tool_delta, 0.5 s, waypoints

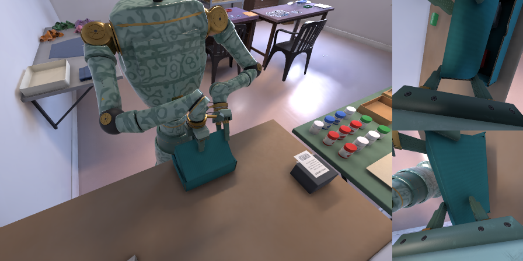R -6 565 465, 1 100 3, 41 2 -91, 54. L 107 599 520, 8 66 -75, -29 73 62, 62. Base. Camera 723, -2 72 69, 100 2 0

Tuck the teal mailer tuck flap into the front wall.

R499507513499500500499 L498501502497498500491 B500500500
